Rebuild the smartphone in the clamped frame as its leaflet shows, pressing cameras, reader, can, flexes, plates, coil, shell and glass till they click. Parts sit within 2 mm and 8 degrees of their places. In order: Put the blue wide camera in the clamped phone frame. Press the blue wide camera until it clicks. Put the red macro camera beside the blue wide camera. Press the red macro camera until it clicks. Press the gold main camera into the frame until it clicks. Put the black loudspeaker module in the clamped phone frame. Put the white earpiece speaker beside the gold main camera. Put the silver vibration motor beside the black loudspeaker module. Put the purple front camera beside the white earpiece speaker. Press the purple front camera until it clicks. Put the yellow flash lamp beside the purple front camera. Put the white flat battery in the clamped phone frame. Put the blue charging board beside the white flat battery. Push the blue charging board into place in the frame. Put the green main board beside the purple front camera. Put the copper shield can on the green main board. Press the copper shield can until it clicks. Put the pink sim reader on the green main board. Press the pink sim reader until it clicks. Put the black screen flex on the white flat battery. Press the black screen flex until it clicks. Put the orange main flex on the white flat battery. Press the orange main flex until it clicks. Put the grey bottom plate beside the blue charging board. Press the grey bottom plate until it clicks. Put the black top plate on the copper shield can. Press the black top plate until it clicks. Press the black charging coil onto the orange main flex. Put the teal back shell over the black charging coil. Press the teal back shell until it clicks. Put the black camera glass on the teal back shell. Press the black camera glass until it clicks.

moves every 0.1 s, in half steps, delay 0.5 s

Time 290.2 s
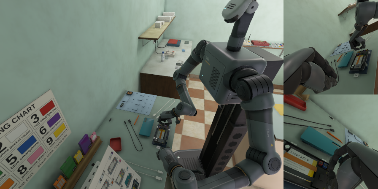C536 R535700439497600503412496547000t518536608i525557608m506544572r487540565e573644513 L525671358489590543538544419000t516459623i524448625m506450624r487448621e620641336

R444502588e503452554
R444502588e503452550
R444500590e505452544
R446502590e507454540 Lt500497499
R446502590500502498500e504456534
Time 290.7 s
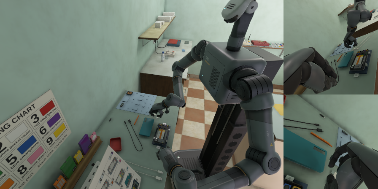C536 R519699464498600502412497547007t517530607i525563609m506544575r487540567e573632534 L525671359490590543538544419000t516459623i524448625m506450624r487448621e620641336

R446500588e504460528
R444500588e504462524
R444502588e501466520
R444502588e499470516
R446500588498500500500e497474512
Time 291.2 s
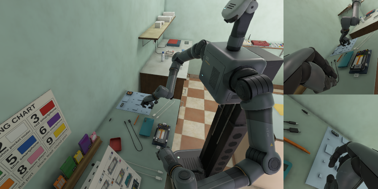C536 R505700486498600502412497547007t517530607i525563609m506544575r487540567e574621544 L525671358490590543538544419000t516459623i524448625m506449624r487448621e620641336

R446500588e495478508
R444500588
R444500588500500500500
R446500588
R446500588
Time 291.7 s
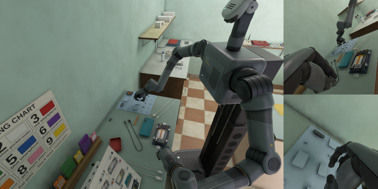C536 R488700513499600501412499548007t517530607i525563609m506544575r487540567e574610550 L525671358489590543538544419000t516459623i524448625m506449624r487448621e620641336

R449502581
R456504567500500500500e475500486
R469510548e473504484
R482516527
R495514510
